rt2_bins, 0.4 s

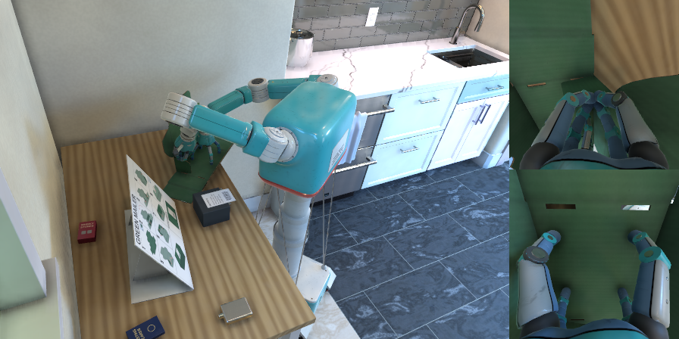R 461 52 814, 0 0 -100, -84 55 0, 119, tips 0 -66 123, 66 0 123, 0 66 123, -66 0 123. L 477 212 888, 31 0 -95, 54 82 17, 3, tips 0 8 123, 5 0 121, 0 -9 123, -6 0 125. Base. Camera -376 1232 1870, 35 -71 -62, -87 -49 7

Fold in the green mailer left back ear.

0 128 128 128 128 128 128 20 128 128 128 128 128 128 128 127 128 128 128 128 129 121 123 129 126 179 255 128 128 128 128 128 128 128 128 128 127 128 128 128 128 128
